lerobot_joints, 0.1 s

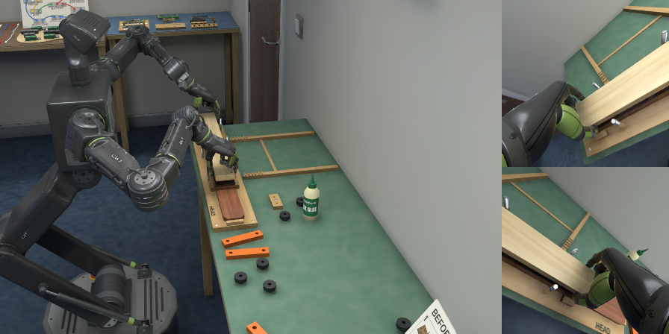R joints 73 59 -64 131 56 -88 64, 440 -204 79, 2 0 -100, 100 4 2, 36, tips 16 12 124, 15 81 125, 6 45 62, -10 42 56, -22 42 51. L joints 120 60 -117 133 61 -70 80, 430 213 79, 3 1 -100, -100 -2 -3, 36, tips 15 -12 125, 15 -81 126, 6 -45 63, -10 -43 56, -22 -42 51. Torso joints 335. Base. Camera 276 -1684 916, 15 86 -48, 99 -17 0
{"right_j1.pos": 73.2, "right_j2.pos": 58.9, "right_j3.pos": -63.9, "right_j4.pos": 130.7, "right_j5.pos": 55.7, "right_j6.pos": -88.3, "right_j7.pos": 63.7, "right_grip.pos": 38, "right_thumb_x.pos": 15.7, "right_thumb_y.pos": 11.6, "right_thumb_z.pos": 124.4, "right_index_x.pos": 15.0, "right_index_y.pos": 80.7, "right_index_z.pos": 125.5, "right_middle_x.pos": 6.2, "right_middle_y.pos": 45.1, "right_middle_z.pos": 62.4, "right_ring_x.pos": -10.4, "right_ring_y.pos": 42.1, "right_ring_z.pos": 55.9, "right_little_x.pos": -21.9, "right_little_y.pos": 41.5, "right_little_z.pos": 50.8, "left_j1.pos": 119.8, "left_j2.pos": 60.3, "left_j3.pos": -117.1, "left_j4.pos": 133.1, "left_j5.pos": 61.3, "left_j6.pos": -69.7, "left_j7.pos": 80.2, "left_grip.pos": 37, "left_thumb_x.pos": 15.4, "left_thumb_y.pos": -12.4, "left_thumb_z.pos": 124.5, "left_index_x.pos": 15.1, "left_index_y.pos": -81.5, "left_index_z.pos": 125.6, "left_middle_x.pos": 6.4, "left_middle_y.pos": -44.7, "left_middle_z.pos": 62.9, "left_ring_x.pos": -10.4, "left_ring_y.pos": -42.7, "left_ring_z.pos": 56.0, "left_little_x.pos": -21.7, "left_little_y.pos": -41.6, "left_little_z.pos": 51.0, "t1.pos": 335.0, "forward.pos": 0.0, "left.pos": 0.0, "turn_left.pos": 0.0}

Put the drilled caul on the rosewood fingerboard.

{"right_j1.pos": 73.0, "right_j2.pos": 59.0, "right_j3.pos": -64.0, "right_j4.pos": 130.7, "right_j5.pos": 55.5, "right_j6.pos": -88.1, "right_j7.pos": 63.7, "right_grip.pos": 22, "right_thumb_x.pos": 16.5, "right_thumb_y.pos": 30.9, "right_thumb_z.pos": 121.6, "right_index_x.pos": 16.7, "right_index_y.pos": 60.9, "right_index_z.pos": 122.5, "right_middle_x.pos": 6.2, "right_middle_y.pos": 45.1, "right_middle_z.pos": 62.3, "right_ring_x.pos": -10.7, "right_ring_y.pos": 42.3, "right_ring_z.pos": 55.7, "right_little_x.pos": -21.4, "right_little_y.pos": 41.5, "right_little_z.pos": 50.7, "left_j1.pos": 119.5, "left_j2.pos": 60.3, "left_j3.pos": -117.2, "left_j4.pos": 133.2, "left_j5.pos": 60.9, "left_j6.pos": -69.8, "left_j7.pos": 80.5, "left_grip.pos": 22, "left_thumb_x.pos": 17.2, "left_thumb_y.pos": -34.3, "left_thumb_z.pos": 121.4, "left_index_x.pos": 17.2, "left_index_y.pos": -59.6, "left_index_z.pos": 122.6, "left_middle_x.pos": 6.4, "left_middle_y.pos": -44.6, "left_middle_z.pos": 63.6, "left_ring_x.pos": -10.6, "left_ring_y.pos": -43.0, "left_ring_z.pos": 55.7, "left_little_x.pos": -21.2, "left_little_y.pos": -41.5, "left_little_z.pos": 51.0, "t1.pos": 335.1, "forward.pos": -0.2, "left.pos": 0.2, "turn_left.pos": 0.0}
